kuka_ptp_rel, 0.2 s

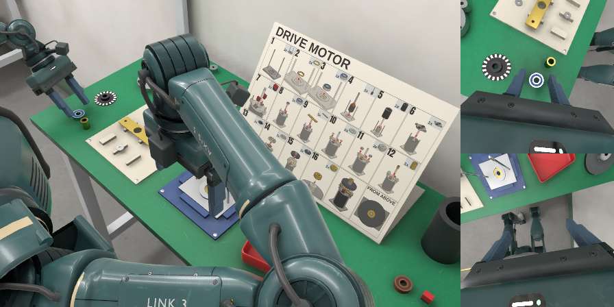R joints 124 57 -91 131 -58 98 -104, 293 -196 1073, 0 0 -100, 0 -100 0, 110. L joints 68 90 -90 107 -60 53 -74, 373 353 836, 17 -56 -81, -96 -28 0, 46. Torso joints 349. Base. Camera 39 -546 1587, 48 49 -73, 72 -70 0

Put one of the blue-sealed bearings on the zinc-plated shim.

L: PTP_REL {A1 -1.02, A2 -0.62, A3 -0.68, A4 -0.59, A5 0.14, A6 -1.43, A7 -1.01}
